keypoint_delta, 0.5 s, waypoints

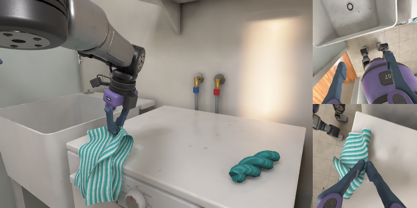R -123 215 581, -25 95 18, 59 1 81, 2. L -563 21 743, 0 100 0, 81 0 -59, 100. Camera 273, -1 24 97, 100 2 0

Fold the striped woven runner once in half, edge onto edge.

R548519567505500505500500498 L500500500500500500500500500
